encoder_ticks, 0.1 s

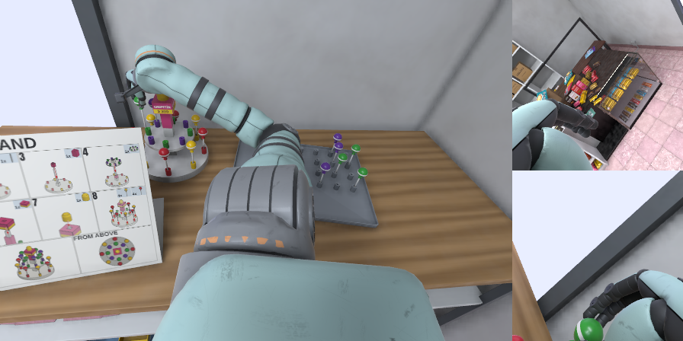R joints -12 63 39 107 57 -86 67, 376 -663 210, 23 -24 -94, 63 -70 34, 20, tips 13 23 104, 20 54 105, 5 56 105. L joints 106 93 -55 112 135 -113 84, 416 291 456, 1 0 -100, -100 0 -1, 81, tips 13 10 103, 18 -89 104, 3 -90 105. Torso joints 281. Base. Head -85 44. Camera 44 -84 564, 1 -72 -69, -99 -9 9
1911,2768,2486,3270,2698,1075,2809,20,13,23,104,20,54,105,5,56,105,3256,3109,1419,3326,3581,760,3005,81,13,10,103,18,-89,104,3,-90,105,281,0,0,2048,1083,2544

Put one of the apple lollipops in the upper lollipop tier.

1911,2762,2484,3268,2690,1083,2804,5,14,33,102,19,49,104,5,50,103,3256,3109,1419,3325,3581,760,3005,81,13,10,103,18,-89,104,3,-90,105,281,0,0,2048,1083,2544
